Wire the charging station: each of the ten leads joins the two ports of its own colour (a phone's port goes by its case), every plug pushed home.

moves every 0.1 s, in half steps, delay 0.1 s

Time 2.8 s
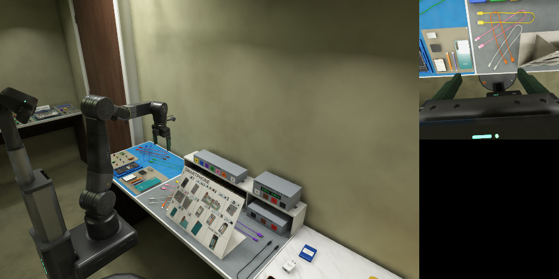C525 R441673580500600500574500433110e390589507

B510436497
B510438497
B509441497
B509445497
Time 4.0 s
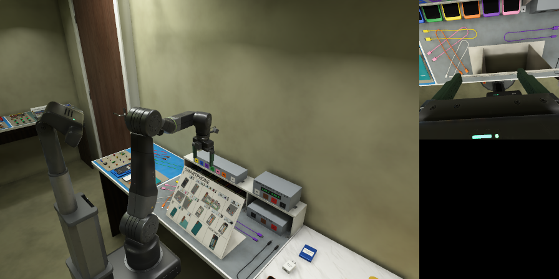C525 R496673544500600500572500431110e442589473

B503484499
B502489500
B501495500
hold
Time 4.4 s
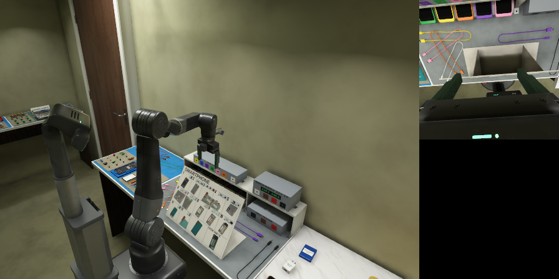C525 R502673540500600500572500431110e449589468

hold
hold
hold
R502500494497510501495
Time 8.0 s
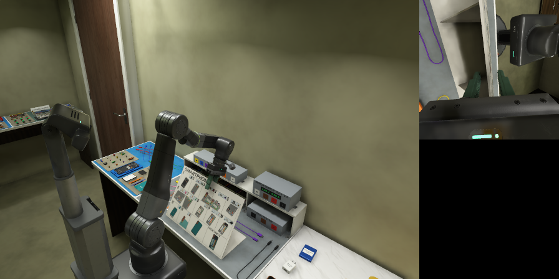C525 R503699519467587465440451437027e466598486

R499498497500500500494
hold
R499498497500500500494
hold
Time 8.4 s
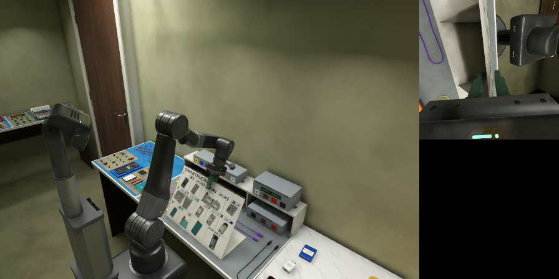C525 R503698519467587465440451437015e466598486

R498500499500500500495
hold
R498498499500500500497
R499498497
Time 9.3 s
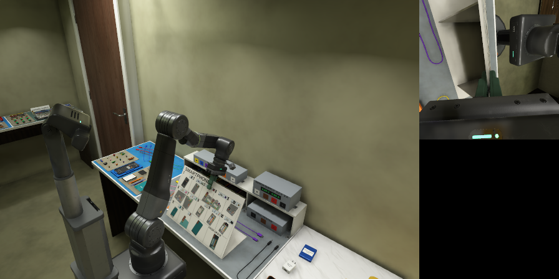C525 R503698519466587464440451437003e465597485

R500438494
R509430489500498500500
R528438470500488500500
R547456450499480502500
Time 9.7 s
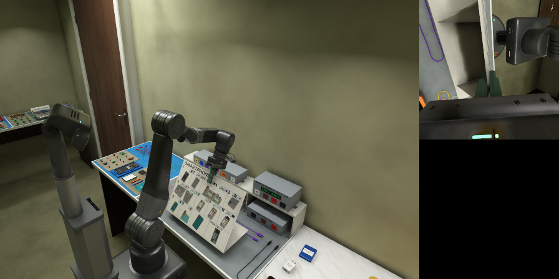C525 R505685517468588465441452435003e463595479

R562474435497474501500
R572490428498472499500
R572496426500470500500
R571498424500470500500
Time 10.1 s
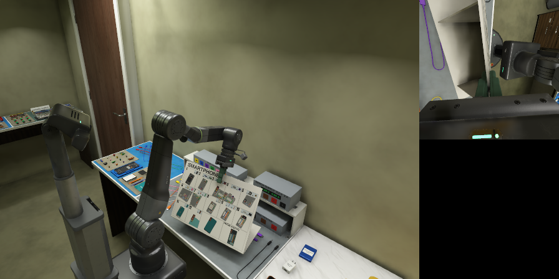C525 R518680505475588459454452426003e465594477

R571498424500470500500
R571496424499470502500
R573496424497470501500
R572498426498470499500
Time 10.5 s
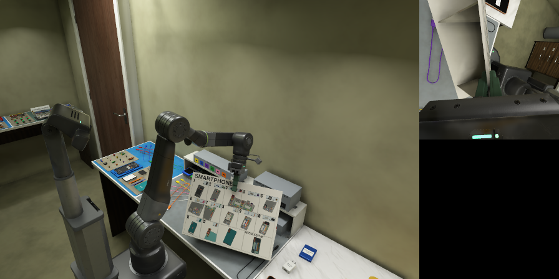C525 R536680487486588454475452416003e470594472

R572498426500470500500
R571496424500470500500
R573496424498470499500
R572496426498468499500
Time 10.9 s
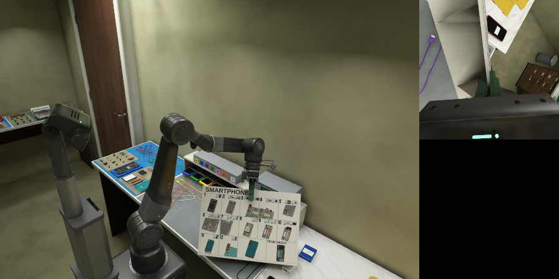C525 R553680470498588452495452412003e475595467

R572496426498468499500
R572496426500470500500
R572498426500470500500
R573496424498470499500
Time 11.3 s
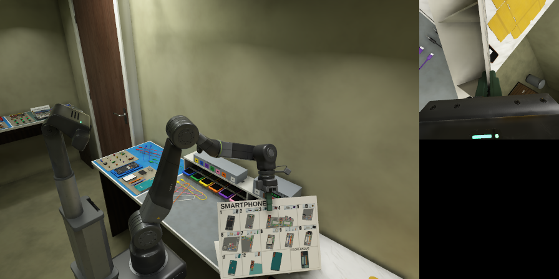C525 R567679456508588453514452413003e479596464

R572494426498470499500
R572496426498470499500
R572496426498470499500
R572496426498470499500
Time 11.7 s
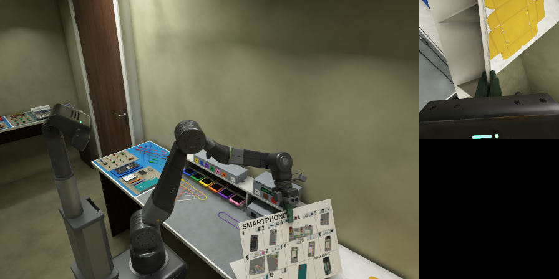C525 R586679438520588456537452420003e488599457

R572496426499470497500
R570496427499470497500
R569500429498472499500
R564510436498474499500
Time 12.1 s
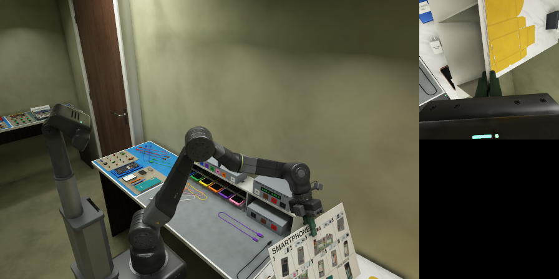C525 R600679423529588462552452429003e495603452

R549528451499480497500
R531542468501486498500
R516548483500492500500
R505544493
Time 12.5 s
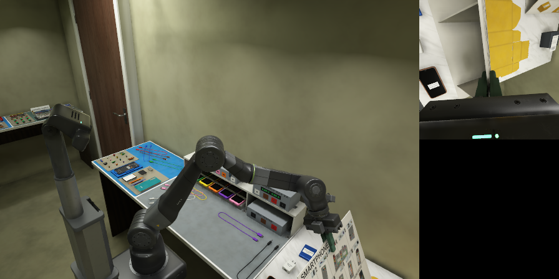C525 R611685412535588467563452439003e504608447

R498536499
R496524500
R496510500
hold
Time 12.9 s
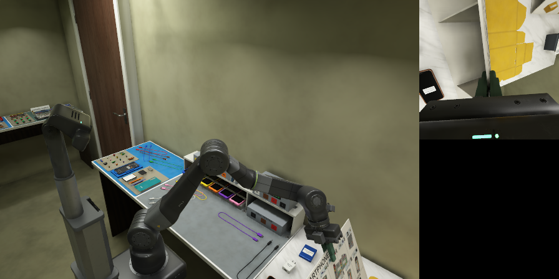C525 R612694411535588467564452439003e507611446

R497498501
hold
hold
hold
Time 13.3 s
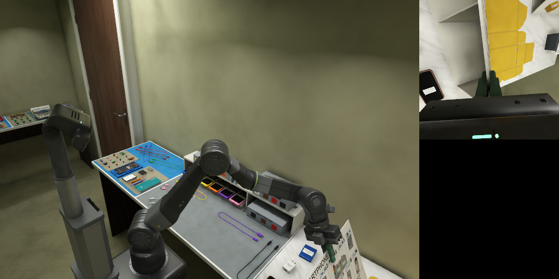C525 R612695411535588467564452439003e507611446

R496494500
R494492500
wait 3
R497498501
R497500501
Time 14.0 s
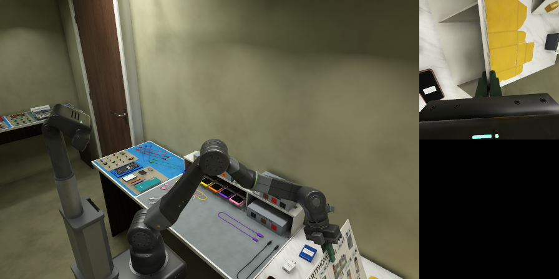C525 R612694411535588467564452439003e507611446

R496502500
R496502498
R498502499
R498504499
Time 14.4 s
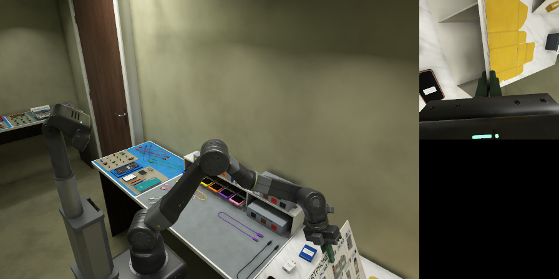C525 R612696411535588467564452439003e507611446

R497502501
hold
hold
hold
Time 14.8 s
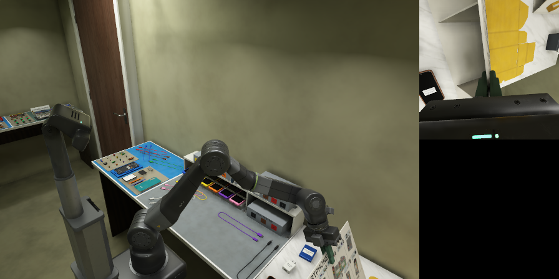C525 R612697411535588467564452439003e508611446

R496498498498500499540
R496498498498500499540
R497498501500500500540
R497496501500500500540
R496496498498500499540
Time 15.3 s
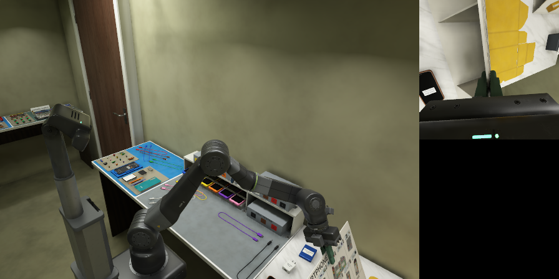C525 R612697411535588467564452439015e508611446

R496498498498500499524
R497498501500500500500
hold
hold
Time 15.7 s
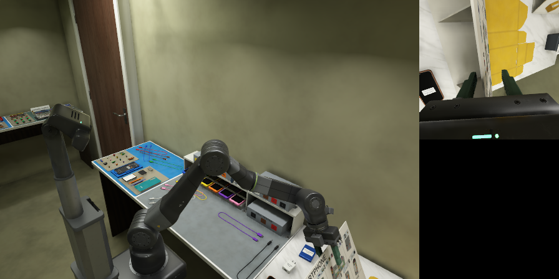C525 R612697411535588467564452440050e507611446

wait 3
R491482507
R481460514
R474440521
R466430529
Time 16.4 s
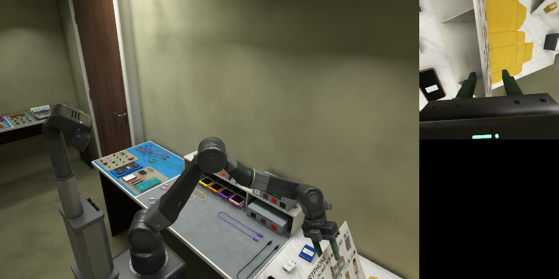C525 R610691413535588467564452440050e505609447

R455434544506500500500
R442446560514500502500
R431468577523500503500
R421488588526498505500
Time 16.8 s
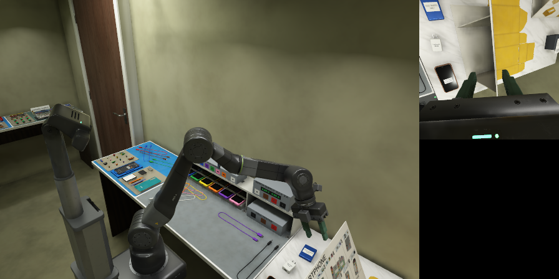C525 R599678425535590473564457436050e493601450

R418496591529496504500
R417498593531496504497
R419500594531496504500
R419502594529496504500
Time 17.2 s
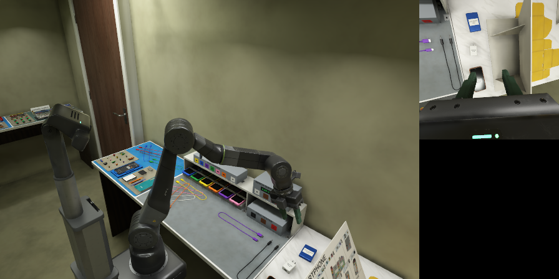C525 R582678445532594494567473430050e477594452

R418504596528496501496
R421506595528494501492
R427506586527494503500
R435506577523494503500
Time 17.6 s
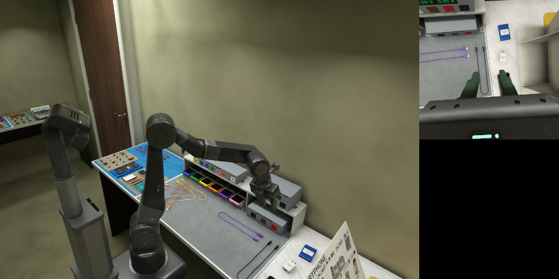C525 R564679465531594515569488429039e462589452

R446504566519494501500
R456504553515494500497
R469502537511496500500
R479502524508498501500
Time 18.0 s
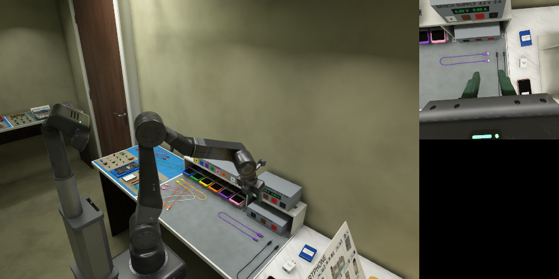C525 R553680479530591529572498431036e452588451

R490500513
R497500503
hold
hold
hold
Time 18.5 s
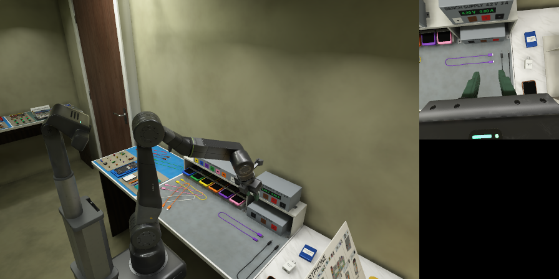C525 R552680481529591531572500431036e451588451

hold
R499500502
hold
R500500500
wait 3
R499502502
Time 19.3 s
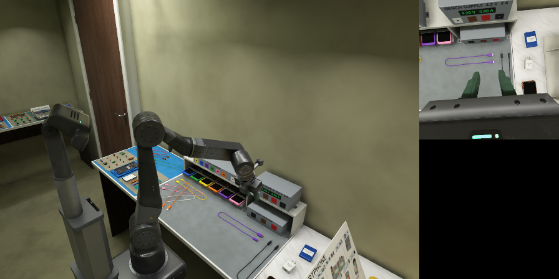C525 R552680481529591531572500431036e451588451

R499512502e500512500
R498526499e498528499
R498538499e498538499
R498546499e502542501
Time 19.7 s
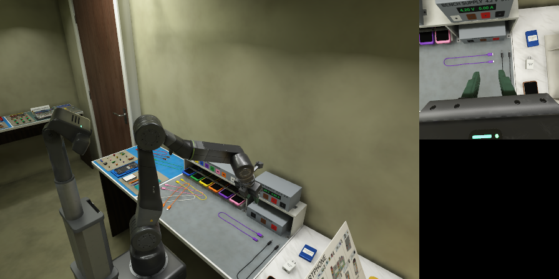C525 R552685481529591531572500431036e451591451

R499550502e504542502
R499544502e502542501
R498542499e500540500
R498540499e500540500
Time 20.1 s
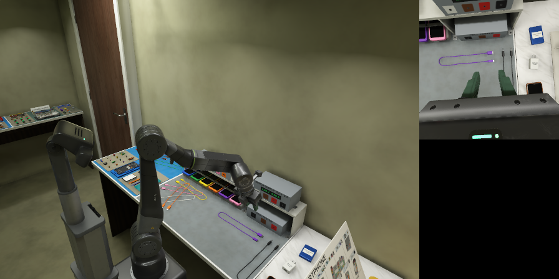C525 R552695481529591531573500431036e452600452

R498538499e498540499
R497536501e498540499
R497538501e498540499
R500540500e500540500
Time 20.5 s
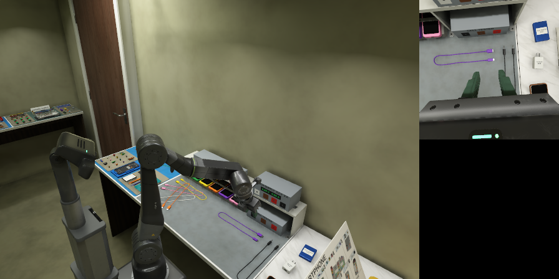C525 R552704481529591531572500431036e452609451

R500538500e500540500
R498534499e498540499
R498526499e494540498
R500514500e494526498
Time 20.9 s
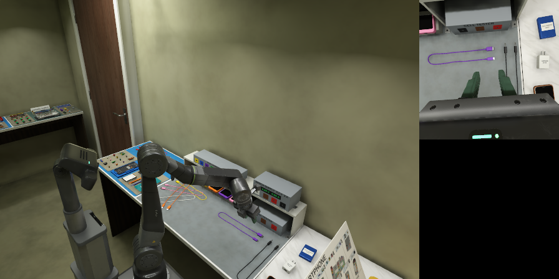C525 R552713481529591531573500431036e452618451

R499504502
hold
hold
hold
